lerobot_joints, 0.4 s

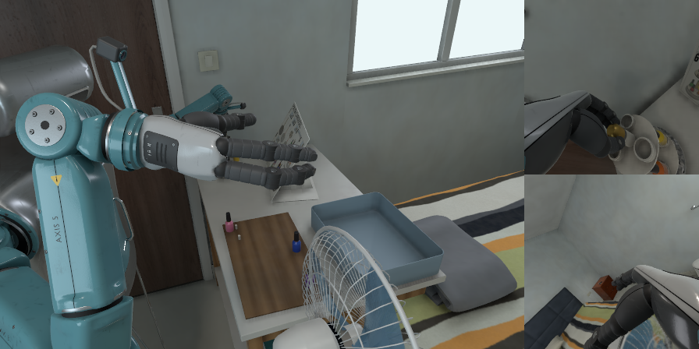R joints 85 39 -14 121 31 -108 116, 520 -299 641, 86 48 -18, 48 -87 -6, 96, tips 15 -12 123, 21 106 124, 4 106 125. L joints 32 61 13 61 8 -94 65, 350 781 199, -1 3 -100, 26 -96 -4, 20, tips 15 -28 124, 24 -62 125, 6 -64 125. Torso joints 319. Base. Camera 507 -663 805, 0 87 -50, 100 -3 -5
{"right_j1.pos": 84.9, "right_j2.pos": 38.9, "right_j3.pos": -14.2, "right_j4.pos": 120.8, "right_j5.pos": 31.2, "right_j6.pos": -108.1, "right_j7.pos": 115.9, "right_grip.pos": 100, "right_thumb_x.pos": 15.0, "right_thumb_y.pos": -12.0, "right_thumb_z.pos": 123.1, "right_index_x.pos": 21.2, "right_index_y.pos": 105.6, "right_index_z.pos": 124.2, "right_middle_x.pos": 4.0, "right_middle_y.pos": 106.3, "right_middle_z.pos": 125.3, "left_j1.pos": 32.4, "left_j2.pos": 60.9, "left_j3.pos": 12.6, "left_j4.pos": 61.3, "left_j5.pos": 8.1, "left_j6.pos": -93.7, "left_j7.pos": 65.1, "left_grip.pos": 21, "left_thumb_x.pos": 14.8, "left_thumb_y.pos": -28.4, "left_thumb_z.pos": 123.9, "left_index_x.pos": 23.8, "left_index_y.pos": -62.3, "left_index_z.pos": 125.1, "left_middle_x.pos": 5.7, "left_middle_y.pos": -64.2, "left_middle_z.pos": 124.9, "t1.pos": 318.6, "forward.pos": 0.0, "left.pos": 0.0, "turn_left.pos": 0.0}

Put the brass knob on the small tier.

{"right_j1.pos": 85.0, "right_j2.pos": 38.9, "right_j3.pos": -14.2, "right_j4.pos": 120.6, "right_j5.pos": 31.1, "right_j6.pos": -108.0, "right_j7.pos": 115.9, "right_grip.pos": 100, "right_thumb_x.pos": 15.0, "right_thumb_y.pos": -12.0, "right_thumb_z.pos": 123.1, "right_index_x.pos": 21.2, "right_index_y.pos": 105.6, "right_index_z.pos": 124.3, "right_middle_x.pos": 4.0, "right_middle_y.pos": 106.3, "right_middle_z.pos": 125.3, "left_j1.pos": 12.1, "left_j2.pos": 60.4, "left_j3.pos": 33.1, "left_j4.pos": 72.3, "left_j5.pos": 22.6, "left_j6.pos": -81.0, "left_j7.pos": 36.4, "left_grip.pos": 6, "left_thumb_x.pos": 16.9, "left_thumb_y.pos": -39.4, "left_thumb_z.pos": 120.9, "left_index_x.pos": 22.8, "left_index_y.pos": -55.1, "left_index_z.pos": 123.0, "left_middle_x.pos": 6.1, "left_middle_y.pos": -59.4, "left_middle_z.pos": 123.2, "t1.pos": 317.9, "forward.pos": 0.1, "left.pos": 0.0, "turn_left.pos": 0.0}
